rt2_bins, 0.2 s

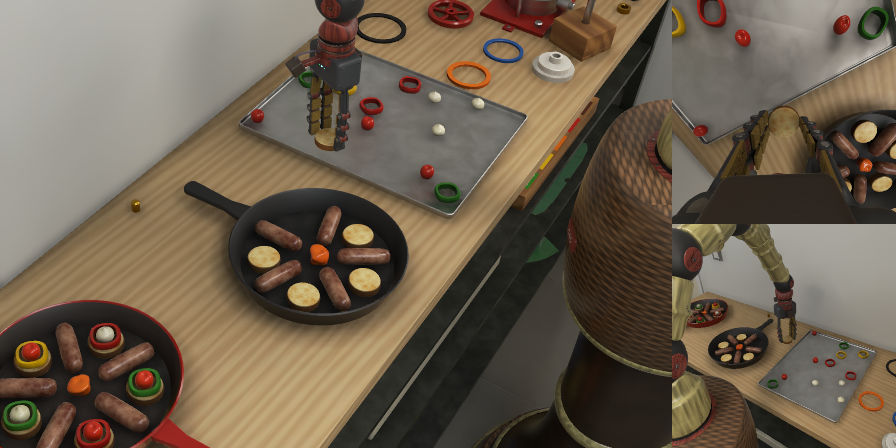R 626 -210 98, -1 0 -100, -60 80 1, 50. Base. Camera 621 1237 1226, -1 -73 -68, -100 -5 7

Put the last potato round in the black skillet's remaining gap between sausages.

0 137 163 128 127 129 117 164 128 128 128
